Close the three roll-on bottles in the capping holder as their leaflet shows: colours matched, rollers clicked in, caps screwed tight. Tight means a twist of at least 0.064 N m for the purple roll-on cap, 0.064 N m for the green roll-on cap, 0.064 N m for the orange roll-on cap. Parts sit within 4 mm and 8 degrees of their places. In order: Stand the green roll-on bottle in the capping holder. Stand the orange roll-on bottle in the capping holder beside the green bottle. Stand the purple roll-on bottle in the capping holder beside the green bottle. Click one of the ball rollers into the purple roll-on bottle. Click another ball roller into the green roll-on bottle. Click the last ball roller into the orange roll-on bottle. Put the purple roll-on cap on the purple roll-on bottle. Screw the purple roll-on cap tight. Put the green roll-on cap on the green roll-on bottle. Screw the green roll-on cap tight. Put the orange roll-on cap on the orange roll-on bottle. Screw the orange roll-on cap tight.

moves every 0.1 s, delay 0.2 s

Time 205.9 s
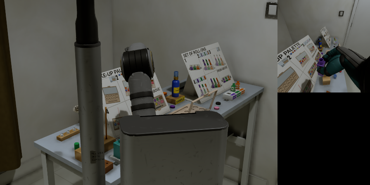C520 R504614612455572553576500565016t512524604i517553605m504553605e503569491

B506469512
B507465513
B508461514
B508457515
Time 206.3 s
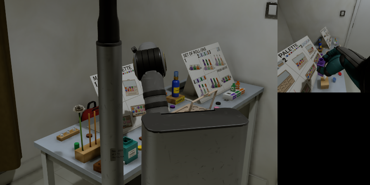C520 R509614615454572552575500567016t512524604i517553605m504553605e510569494

B509454517
B510450519
B511446520
B511443521
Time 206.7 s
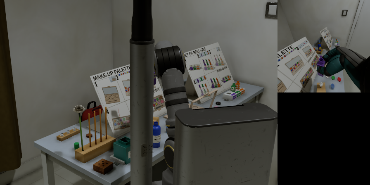C520 R518614621452572550571500570016t512524604i517553605m504553605e524569500

B512440522
B513438523
B514435524
B514432525
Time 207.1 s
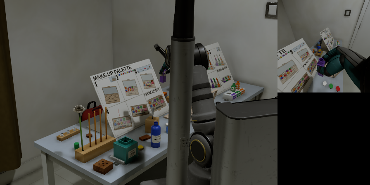C520 R530614629449572547567500574016t512524604i517553605m504553605e542569509

B515430526
B515428527
B515426527
B516424528
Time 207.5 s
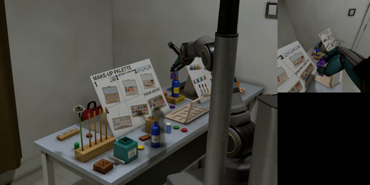C520 R543614641446572543562500579016t512524604i517553605m504553605e563569521

B516423528
B517422529
B517421529
B517420530
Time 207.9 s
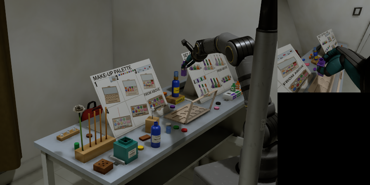C520 R558614656442572538554500584016t512524604i517553605m504553605e592569541

B516420530
B517420530
B517421529
B517421529
